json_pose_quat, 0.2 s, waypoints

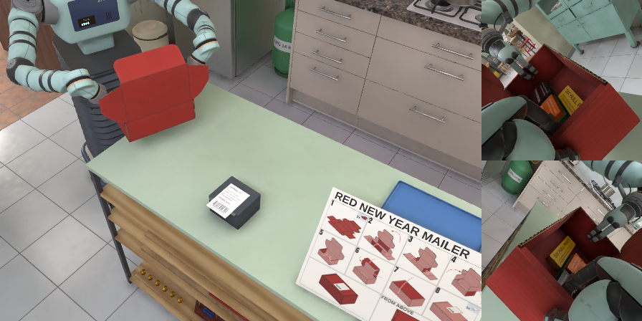R 592 -120 153, 0 0 -100, 1 100 0, 3, tips 12 30 104, 18 46 105, 1 46 105. L 602 119 152, 0 0 -100, 2 100 0, 3, tips 13 -31 104, 18 -46 106, 5 -47 105. Base. Camera 1780 -396 1102, -59 38 -71, 54 84 1
{"right": {"position": [0.592, -0.120, 0.153], "rotation": [0.001, 0.007, 1.000, 0.000], "gripper": 0.003, "thumb": [0.012, 0.030, 0.104], "index": [0.018, 0.046, 0.105], "middle": [0.001, 0.046, 0.105]}, "left": {"position": [0.602, 0.119, 0.152], "rotation": [0.001, 0.012, 1.000, 0.001], "gripper": 0.003, "thumb": [0.013, -0.031, 0.104], "index": [0.018, -0.046, 0.106], "middle": [0.005, -0.047, 0.105]}, "base": [0.000, 0.000, 0.000]}

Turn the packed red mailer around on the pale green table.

{"right": {"position": [0.592, -0.119, 0.153], "rotation": [0.001, 0.008, 1.000, -0.002], "gripper": 0.000, "thumb": [0.019, 0.065, 0.083], "index": [0.016, 0.023, 0.092], "middle": [0.005, 0.032, 0.097]}, "left": {"position": [0.602, 0.120, 0.152], "rotation": [0.001, 0.013, 1.000, 0.001], "gripper": 0.000, "thumb": [0.018, -0.066, 0.083], "index": [0.016, -0.020, 0.090], "middle": [0.004, -0.036, 0.099]}, "base": [0.011, -0.044, 0.064]}
